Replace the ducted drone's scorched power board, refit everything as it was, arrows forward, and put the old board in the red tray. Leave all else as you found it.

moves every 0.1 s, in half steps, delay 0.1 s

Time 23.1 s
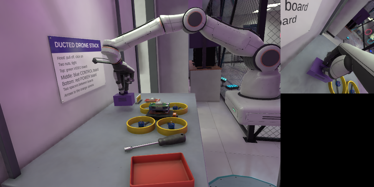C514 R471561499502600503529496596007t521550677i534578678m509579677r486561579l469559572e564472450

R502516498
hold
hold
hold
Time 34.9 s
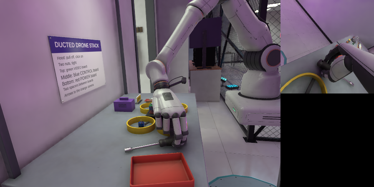C514 R530582391501600496515496401031t522540676i533592678m509593677r485561579l469559572e589444433

R500444500500498500500t501505499i500496500
R500428500t500504499i500497500r500500501l501500501
R498420500500498500500m500498499r500499502l501499502
R496418499t500504499r500499503l501499503
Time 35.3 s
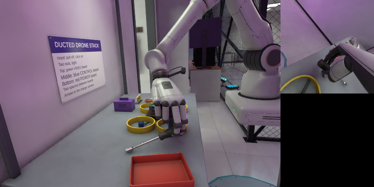C514 R529568391500600496516496401032t522540676i534592678m509593678r486561581l469559573e597439434

R494420499
R492420500r500499502l501499502
R488422500m499500500l501499502
R482422498r500499502
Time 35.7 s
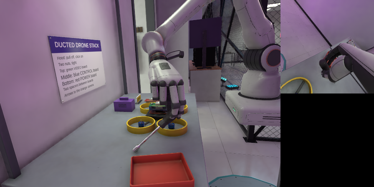C514 R527551390500600496516496401031t522540676i534592678m509592677r486559584l470557576e604435435

R476426497t501504499m500499500
R468430495
R462446494l500500501
R462466494
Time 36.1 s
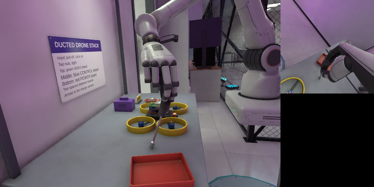C514 R520537389500600497516497401030t522541676i534592678m509591677r486559585l469557577e604435435

R476490497502500500500
R492510498504500501500
R500518500
R502516500504500503500
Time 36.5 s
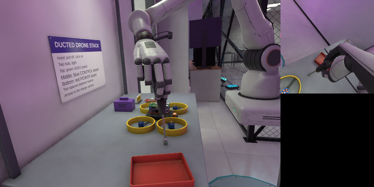C514 R516537388501600498516498401029t522541676i534592678m509591677r486559585l469557577e600437434

R504514503
hold
hold
R511504508
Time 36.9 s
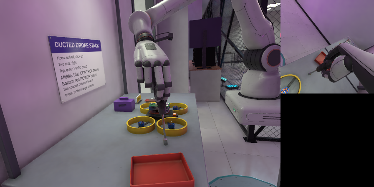C514 R516538388500600500516500401029t522542676i534592678m509591677r486559585l469557577e600437434

R516504512
R518504514
R517504516
R518504514
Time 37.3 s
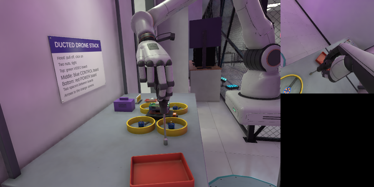C514 R519538390500600500516500401029t522542676i534592678m509591677r486559585l469557577e603436435

R516504512
R511504508
hold
hold
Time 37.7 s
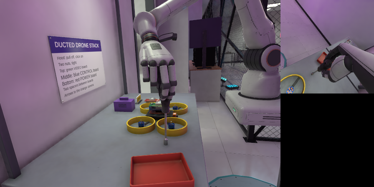C514 R521538392500600500516500401029t522542676i534592678m509591677r486559585l469557577e605435435

hold
R504500503t502506499i499495499m500498499r500500501
Rt503512497i499492498m500495498r500500499l501500499
R504500503t503516496i499490497m499494498r500501497l501501498
Rr500501496l501501497
Ri498489497m500497499r500501496l500501497
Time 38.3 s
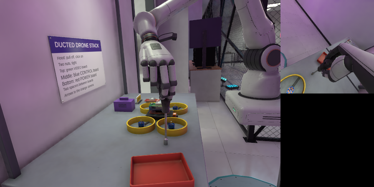C514 R521538392500600500516500401024t522544675i534593678m508586675r486560583l469558575e605435435

Ri498487497r500501497l500501498
Rr499502498l500501498
hold
R502498502
R502486502
